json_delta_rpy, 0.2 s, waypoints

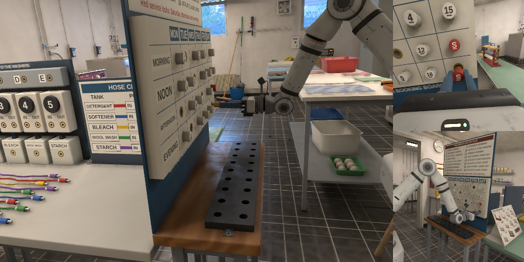R 705 -128 1026, 99 13 1, 13 -99 -6, 25. Camera 400 917 1249, 36 -89 -28, -93 -36 -7

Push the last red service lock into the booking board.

{"arm": {"position": {"x": 17.4, "y": 1.8, "z": 0.2}, "rotation": {"roll": 0.1, "pitch": -0.2, "yaw": 0.0}, "grip": 0.00}}
